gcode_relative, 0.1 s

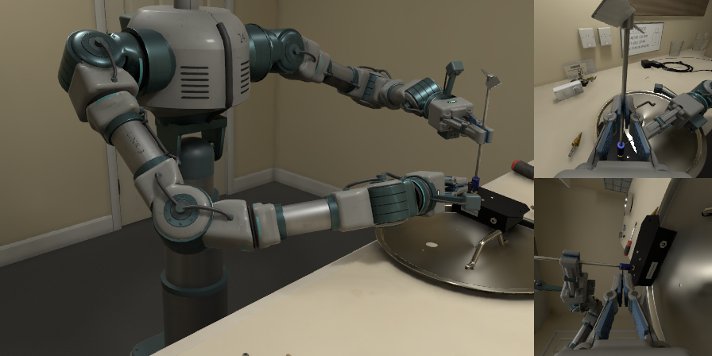R 520 234 80, 4 100 -8, 19 -9 -98, 1. L 530 280 171, 87 -47 -13, -48 -87 -10, 3. Base. Camera 964 -669 414, -69 65 -33, 68 73 2

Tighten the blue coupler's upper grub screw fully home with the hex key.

T1 G91 G1 X-0.3 Y0.0 Z0.4 A0.1 B0.7 C-0.4 S0.0
T2 G91 G1 X0.0 Y0.0 Z0.0 A0.0 B0.0 C0.0 S0.0
